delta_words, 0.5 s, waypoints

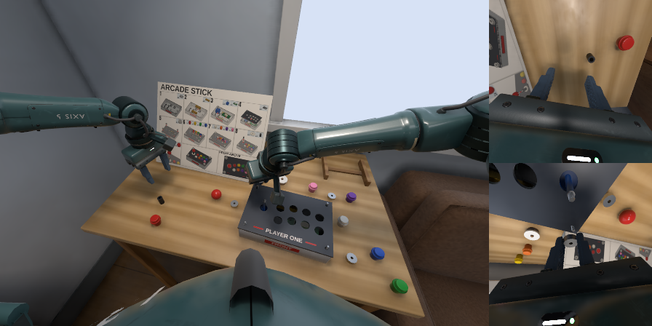R 49 421 364, -13 91 39, -95 0 -32, 22. L -268 421 394, 0 100 0, -52 0 -85, 54. Base. Camera 512, 0 69 72, 100 0 0

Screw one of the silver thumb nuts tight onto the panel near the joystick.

R left 6 down 8 near 5 ccw 2 tipright 1 close 11 L right 0 B500500500
